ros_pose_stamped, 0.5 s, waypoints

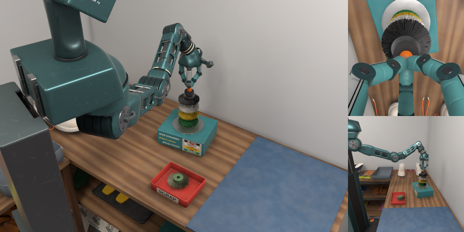R 604 315 1075, 0 0 -100, -97 24 0, 0, tips 0 -7 153, 7 4 152, -6 4 153. Base. Camera -193 -639 1839, 48 64 -60, 80 -60 0
pose: {position: {x: 0.6040, y: 0.3147, z: 1.0755}, orientation: {x: -0.615, y: 0.789, z: 0.002, w: 0.000}}
gripper: {position: 0.0000}
thumb: {thumb_x: 0.0000, thumb_y: -0.0073, thumb_z: 0.1527}
index: {index_x: 0.0073, index_y: 0.0042, index_z: 0.1524}
middle: {middle_x: -0.0064, middle_y: 0.0037, middle_z: 0.1527}
base: {forward: 0.0000, left: 0.0000, turn_left: 0.000}

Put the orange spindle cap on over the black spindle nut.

pose: {position: {x: 0.6045, y: 0.3131, z: 1.0953}, orientation: {x: -0.614, y: 0.789, z: 0.000, w: -0.001}}
thumb: {thumb_x: 0.0000, thumb_y: 0.0010, thumb_z: 0.1481}
index: {index_x: -0.0035, index_y: -0.0025, index_z: 0.1460}
middle: {middle_x: 0.0054, middle_y: -0.0035, middle_z: 0.1453}
base: {forward: 0.0001, left: 0.0000, turn_left: 0.000}
